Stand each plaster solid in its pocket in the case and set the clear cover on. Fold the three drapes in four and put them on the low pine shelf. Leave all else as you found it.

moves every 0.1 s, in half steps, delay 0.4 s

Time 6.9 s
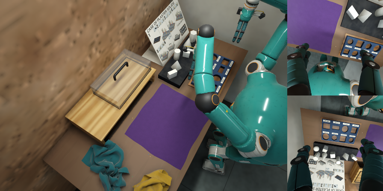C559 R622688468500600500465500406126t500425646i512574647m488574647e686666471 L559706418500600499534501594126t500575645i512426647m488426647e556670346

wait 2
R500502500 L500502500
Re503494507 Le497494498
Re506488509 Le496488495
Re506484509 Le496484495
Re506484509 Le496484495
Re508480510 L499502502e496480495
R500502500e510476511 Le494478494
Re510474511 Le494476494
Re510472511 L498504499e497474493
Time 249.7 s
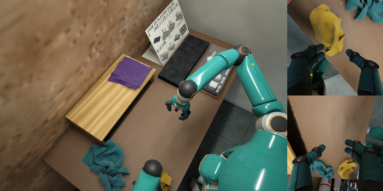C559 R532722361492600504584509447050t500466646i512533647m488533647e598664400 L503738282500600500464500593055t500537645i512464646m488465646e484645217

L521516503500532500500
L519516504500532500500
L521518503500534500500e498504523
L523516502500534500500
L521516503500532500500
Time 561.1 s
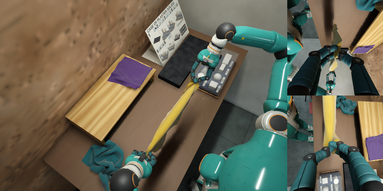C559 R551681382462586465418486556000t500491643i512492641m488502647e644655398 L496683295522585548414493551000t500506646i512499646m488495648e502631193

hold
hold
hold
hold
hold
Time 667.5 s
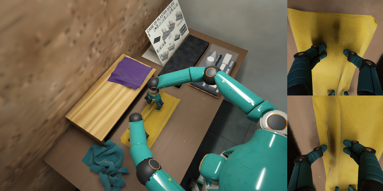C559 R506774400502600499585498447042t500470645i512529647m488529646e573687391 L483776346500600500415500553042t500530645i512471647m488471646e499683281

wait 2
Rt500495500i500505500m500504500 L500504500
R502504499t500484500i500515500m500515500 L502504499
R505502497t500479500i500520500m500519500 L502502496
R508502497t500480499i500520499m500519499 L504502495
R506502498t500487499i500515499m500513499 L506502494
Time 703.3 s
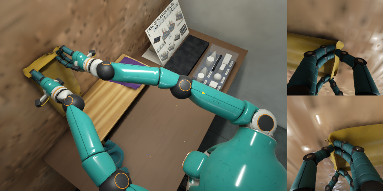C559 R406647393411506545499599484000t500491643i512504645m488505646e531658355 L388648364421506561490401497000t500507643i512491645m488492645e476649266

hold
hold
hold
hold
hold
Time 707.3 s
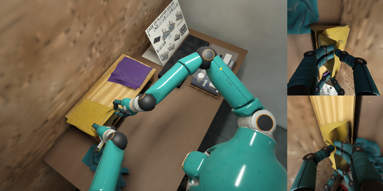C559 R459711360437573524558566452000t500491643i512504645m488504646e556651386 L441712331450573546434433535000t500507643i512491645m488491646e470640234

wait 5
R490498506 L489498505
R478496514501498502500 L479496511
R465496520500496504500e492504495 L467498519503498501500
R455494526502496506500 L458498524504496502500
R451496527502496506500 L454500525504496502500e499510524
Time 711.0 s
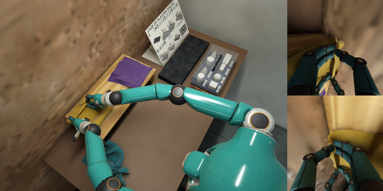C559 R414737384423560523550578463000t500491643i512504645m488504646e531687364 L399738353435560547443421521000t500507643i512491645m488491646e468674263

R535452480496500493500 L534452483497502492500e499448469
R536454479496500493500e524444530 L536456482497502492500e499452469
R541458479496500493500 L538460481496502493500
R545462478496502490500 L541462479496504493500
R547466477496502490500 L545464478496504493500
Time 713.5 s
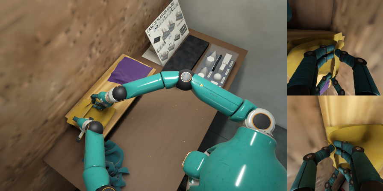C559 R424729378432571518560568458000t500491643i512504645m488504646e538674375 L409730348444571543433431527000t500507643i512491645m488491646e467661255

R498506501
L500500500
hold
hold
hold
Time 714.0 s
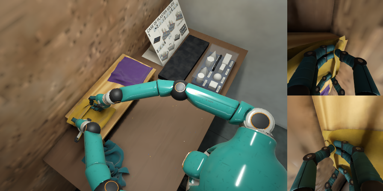C559 R420737380432571518560568458000t500491643i512504645m488504646e533683367 L405738350444571543433431527000t500507643i512491645m488491646e467671261

Lt500482490
Rt500512494i500493496m500490495 Lt500489494i500510495m500510495
Rt500497499i500507500m500506499 Lt500504500i500497499m500497499
Rt500487502i500517502m500516501 Lt500515503i500488501m500488501
Rt500485502i500518502m500518501 Lt500517503i500487501m500486501
hold
Rt500495501i500505501m500506501 Lt500505501m500495501
Rm500501500 Lm500499500
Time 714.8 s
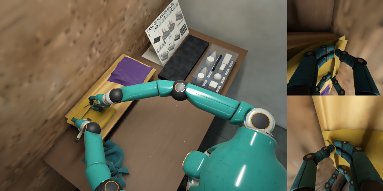C559 R420737381431571518560568458000t500491643i512505644m488505646e533683367 L405738350444571543433431527000t500507642i512490645m488491645e467671261

hold
hold
Rt500501500
hold
R498500501
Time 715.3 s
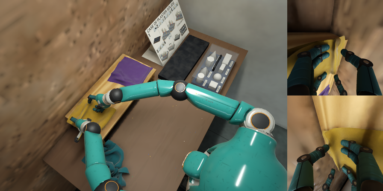C559 R420737381431571518560568458029t500476645i512522647m488522647e533683367 L405738350444571543433431527029t500523646i512478646m488478647e467671261

R492500503501500502500 L492502503
R484500505502500503500 L484502505502498503500
R476500511504500507500 L478502510504498507500
R474498514505500511500 L473498513505498511500e507510519
R480490513506500513500 L476490511506498513500e507502515
R487480509506502513500 L487478509506500513500e502492503
R498470504 L497468499e500478493
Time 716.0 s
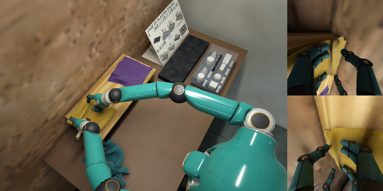C559 R417737382430569519558570459028t500477646i512522647m488522647e532685365 L403739351442569544434429525028t500523646i512478646m488478647e467672262

R511472498499500498500 L507470493499500498500
R520472494497500492500 L515472490497502492500
R525476491496500490500 L520478490496504490500
R528480492495502489500 L522482486494504490500
R528480492494502490500 L523480488494504490500
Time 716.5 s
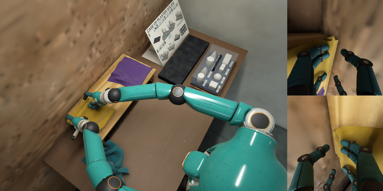C559 R414732384425562522552576461028t500477646i512522647m488522647e531685363 L399734352437562546440423522028t500523646i512478646m488478647e468671264

R529482489494502490500 L525480487495504489500
R530484488495502489500 L525482487494504490500
R529482489495502489500e512468511 L523482488494506490500
R530482491495502489500 L523484488495506489500
R530482491495502489500 L523484488494504490500
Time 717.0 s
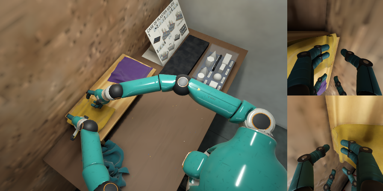C559 R421726382431569520558570457028t500477646i512522647m488522647e535677370 L404728349444570545434430527028t500523646i512478646m488478646e467664259

R528484492495502489500 L523484488494504490500
R522486493495502492500 L518486491496504490500
R516490495496502493500 L512490492496502493500
R510496496 L507496496
hold
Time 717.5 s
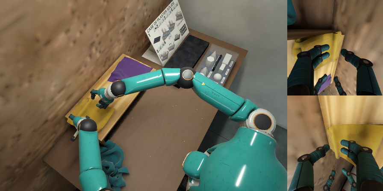C559 R429722379438577518563562453028t500477646i512522647m488522647e539669374 L411723346453577543429438534028t500523646i512478646m488478646e467659254

hold
hold
R489502505502500503500 L492502505502500503500
R479506508505498508500 L481506512504498510500
R467510512509498513500 L471512521505496516500
R459510517510498520500 L463510528507494522500
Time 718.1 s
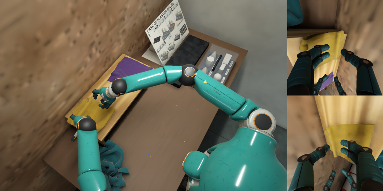C559 R432720378442580517565558451028t500477646i512522647m488522647e540666376 L414721344456580541427442536028t500523646i512478646m488478646e467657252

R455512519511498521500 L462512529508494523500
R455512522513498520500 L463512528510494522500
R455512519513496520500 L462512526508494523500
R455512519511496521500 L461512528508494523500
R458518520511498521500 L463516528508496521500
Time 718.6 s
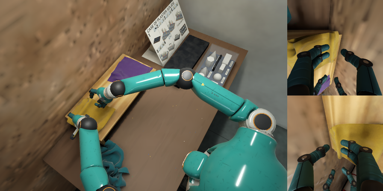C559 R425721380434572520560567455028t500477646i512522647m488522647e538670373 L407723349447573543434433532028t500523646i512478646m488478646e468660257

R461524518512500519500 L468526525508496521500
R474538512510500515500 L477536517506496517500
R486546504506500513500 L490544511505498511500
R496538500 L498538504
R500528500 L500528500502500503500
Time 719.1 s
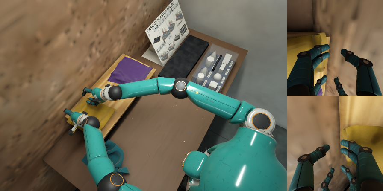C559 R413725386421556526546582465028t500477646i512522647m488522647e533680366 L397726356431557545448418524028t500523646i512478646m488478646e470669267

R502514499 L502514499
L502510499i500499501
hold
hold
hold
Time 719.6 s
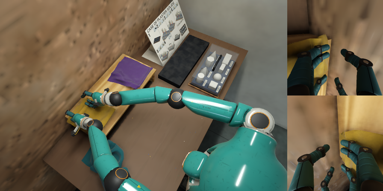C559 R409734388417547528539587470028t500477646i512522647m488522647e530690360 L394735359426548547456412519027t500523646i512479646m488478646e472680271

hold
R500502500 L500502500
R500504500 L500504500
R500506500
R498504501 Li500499500
R498504501 L500502500
hold
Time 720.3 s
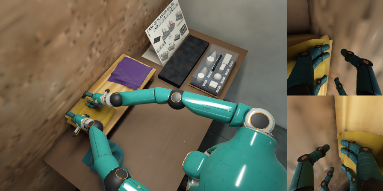C559 R410735388417547528539587470027t500477646i512522647m488522647e530691360 L394737359426548547456412519028t500523646i512478647m488478646e472680271

hold
R500502500i500501500 Li500498500
Rm500501500
Ri500502500
R501502502i500503500 L501500502
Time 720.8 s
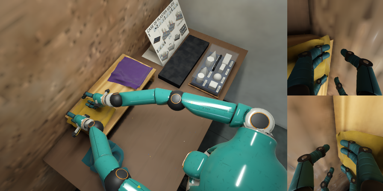C559 R410736388417547528539587470027t500477646i512521647m488521646e530692359 L394737359426548547456412519027t500523646i512479646m488479646e472681271

R505502504 L503502505m500499501
R509502506i500504500 L505502508
R510502508 L506502510i500497501
R510502508i500505501 L506500510
R510504508m500501501 L505502508m500500499
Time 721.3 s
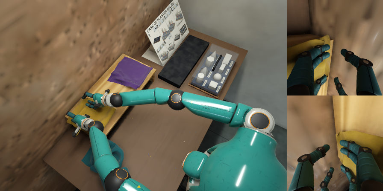C559 R410736388417548528539587470026t500477646i512520646m488521646e530691360 L394737359426548547456412519028t500523646i512479646m488478646e472681271

R510504508i500506501 L505502508
R511504510 L508502509i500499500
R510504508i500506501 L508502509
R510504508m500500499 L506502510
R511504510i500507501 L505502508
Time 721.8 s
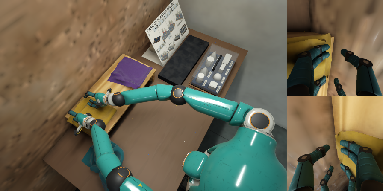C559 R412736389417547528539587470027t500477646i512520646m488522647e532689365 L396738361426548547456412519028t500523646i512478647m488478647e473682273

R510504508i500507502 L505502508
R509504506 L505502508
Ri500507502
R500504504
Ri500507501 Li500497501m500500501
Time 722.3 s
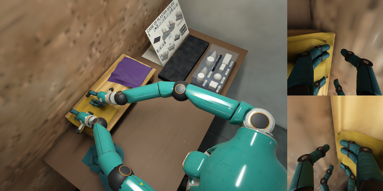C559 R415736391417547529539587470027t500477646i512520646m488522646e535688370 L398738363426548547456412519028t500523646i512479646m488478646e474682275

hold
Li500496501
hold
R503498501500502500500 L500494500499502498500
R506486498499504498500i500507501 L503482498499506498500
R513472491499508498500 L509470492499508498500
R524462482499510498500i500503500 L521460484498510497500i500500499
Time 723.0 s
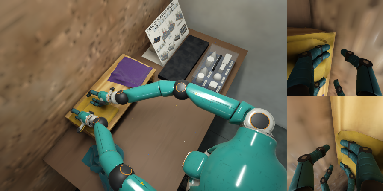C559 R416736391417547528539587470027t500477646i512521647m488522646e536688371 L399738364426548547456412519027t500523646i512479647m488478647e475683275

R536466475498506497500i500497499 L531464478497508495500i500502500
R544480469497502495500i500495499 L537480472497504495500i500502500
R551494468496500493500i500495499e528470532 L540494470497500495500
R551494468498500494500e526470529 L540494470497500495500
R551492468498500494500e526474526 L540492470497500495500e492462469
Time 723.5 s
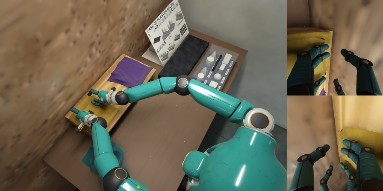C559 R419731389419549533538586467030t500477646i512528648m488522646e538683375 L401732362429550550455414523029t500523646i512476647m488478647e471675270

R549496466497500495500e524480523 L542494469497500495500e496466472
R548496467496498493500 L542498469496500493500e496472472
R546502468495498492500 L543504470495500492500e495478474
R541518471495500492500 L539520472495500492500e495488482
R531536478496500493500 L532536480496500493500
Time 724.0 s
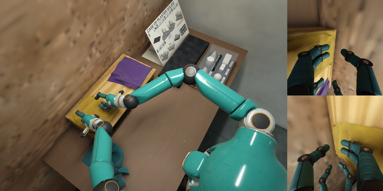C559 R432727380422553532542583464028t500477646i512523647m488522646e546675384 L412729354432555549452416526028t500523646i512478647m488478647e468664259

R520540487498500494500 L522540486497502495500
R510538494 L512538492
R504524495 L503524498
R502512499
hold
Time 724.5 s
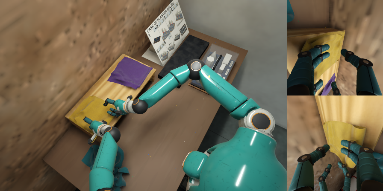C559 R444731372425559529547579461028t500477646i512522646m488522646e550673388 L423732346436560547447421530028t500523646i512478647m488478647e466659253

Ri500504501
L498504501m500500499
R500504500i500506502
hold
Ri500507502 L500500500i500500499m500498500
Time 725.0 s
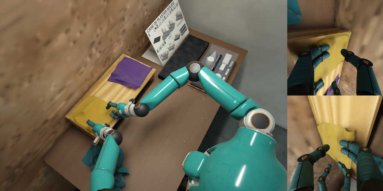C559 R446736371426560529548579461026t500477646i512519646m488522646e550676388 L425737345437562547446421530028t500523646i512478647m488478647e465662253

Ri500507502
Ri500508502 L498502501
R498506501 Li500499500
Ri500509502 L500504500m500498501
L500504500
L498504501
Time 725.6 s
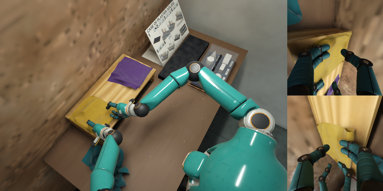C559 R446736371426560529548578461026t500477646i512519646m488522646e550676388 L425738345437562547446422531027t500523646i512479646m488478646e465663253

Ri500510502 L498504501
Li500498501
Ri500511502 L500504500
Li500499501
Ri500511502 L498504501
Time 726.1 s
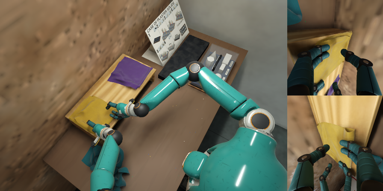C559 R445736371426560529548578461026t500477646i512520646m488522646e550676388 L425738345437562547446422531028t500523646i512479646m488477647e465663253

Lm500500501
Lm500500501
Ri500502500 L500502500i500499500m500499500
Ri500501500
Ri500499500 Lm500500499
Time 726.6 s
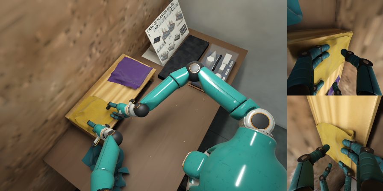C559 R446736371426560529549578461030t500477646i512527648m488522646e550676388 L425739345437562547446422531028t500523646i512478647m488478647e465664253

R500500500t500495500i500502500m500504501 L500500500t500502500i500496500m500497500
R503488501497498499500t500492500i500506499m500508500 L502488499t500508500i500490500m500490500
R504472500496498498500i500507499 L502472496499498498500i500488500m500488500
R514456496496498493500i500504499m500505500 L507456488494498494500m500492500
R526452493492498488500i500499499 L511452476490500488500i500498500m500498500e511446481
R542464492488498484500t500499500i500497500 L511462462486500483500i500502500m500501500e512446474
R556482491484496482500i500497500 L515480453483500477500m500502500e507458470
R562492489482494479500 L518494446481500474500e503470467
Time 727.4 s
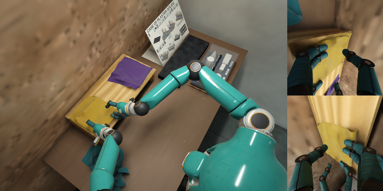C559 R446733371426561528549577460042t500471646i512532647m488528646e551674389 L425736345437562547445422531041t500529646i512471647m488471647e465662253

R562492489482494479500 L517494444481500474500e502476466
R562488489482496479500 L517494444482500476500
R563498488483496477500 L518502443481500474500
R566500488483494480500 L517504442482500476500
R567502490481494481500 L516506440483500477500
